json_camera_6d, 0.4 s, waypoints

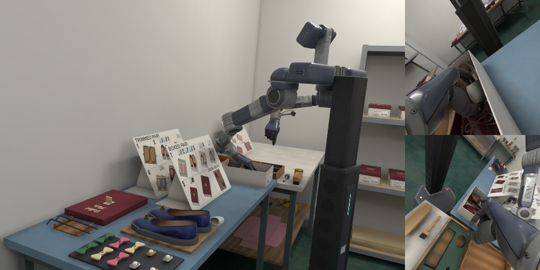R 428 45 2036, -2 97 25, -39 23 -89, 4, tips 15 33 125, 16 60 126, 6 43 74, -10 40 66, -22 39 60. L 241 232 1885, 14 99 7, -90 10 43, 59, tips 15 -9 124, 24 -83 126, 7 -83 125, -10 -41 65, -21 -39 59. Base. Camera 553, 6 -98 -16
{"right": {"position": [0.428, 0.045, 2.036], "rotation": [0.922, 0.115, -0.371, -0.388, 0.227, -0.894], "gripper": 0.004, "thumb": [0.015, 0.033, 0.125], "index": [0.016, 0.060, 0.126], "middle": [0.006, 0.043, 0.074], "ring": [-0.010, 0.040, 0.066], "little": [-0.022, 0.039, 0.060]}, "left": {"position": [0.241, 0.232, 1.885], "rotation": [-0.422, 0.125, -0.898, -0.895, 0.098, 0.434], "gripper": 0.059, "thumb": [0.015, -0.009, 0.124], "index": [0.024, -0.083, 0.126], "middle": [0.007, -0.083, 0.125], "ring": [-0.010, -0.041, 0.065], "little": [-0.021, -0.039, 0.059]}, "base": [0.000, 0.000, 0.000]}

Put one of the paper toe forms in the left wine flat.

{"right": {"position": [0.428, 0.045, 2.036], "rotation": [0.922, 0.115, -0.371, -0.388, 0.228, -0.893], "gripper": 0.004, "thumb": [0.015, 0.033, 0.125], "index": [0.016, 0.061, 0.126], "middle": [0.006, 0.043, 0.073], "ring": [-0.010, 0.040, 0.066], "little": [-0.022, 0.039, 0.060]}, "left": {"position": [0.240, 0.229, 1.885], "rotation": [-0.422, 0.123, -0.898, -0.903, 0.028, 0.428], "gripper": 0.061, "thumb": [0.015, -0.007, 0.124], "index": [0.024, -0.084, 0.126], "middle": [0.007, -0.083, 0.125], "ring": [-0.010, -0.040, 0.066], "little": [-0.021, -0.039, 0.059]}, "base": [0.000, 0.000, 0.000]}
